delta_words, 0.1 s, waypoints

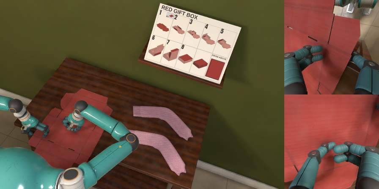R -205 1438 975, -24 97 8, -91 -25 33, 0, tips 0 2 145, 12 11 108, -12 12 108. L -364 1457 928, 48 86 -16, -86 50 12, 41, tips 0 30 130, 12 -28 131, -12 -28 131. Base. Camera 1455, 10 74 66, 99 -13 0

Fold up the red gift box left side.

R down 7 tipaway 0 open 4t500488506i500501500m500501500 L right 1 up 12 near 1 tipaway 2 cw 1 tipleft 3 open 1t500500501i500499500m500499500 B500500500
